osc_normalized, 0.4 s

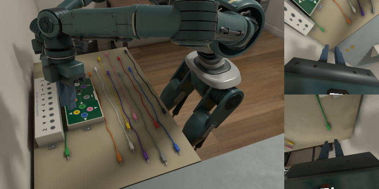R 605 -287 91, -1 -50 -87, 100 -2 0, 19. L 564 237 227, 10 19 -98, -54 83 11, 20. Base. Camera 540 736 634, -27 -72 -64, -94 35 -1

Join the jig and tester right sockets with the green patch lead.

[0.000, 0.000, -0.052, 0.000, 0.000, 0.000, 0.66, 0.111, -0.054, -0.240, 0.101, -0.109, 0.404, 0.67, 0.000, 0.000, 0.000]
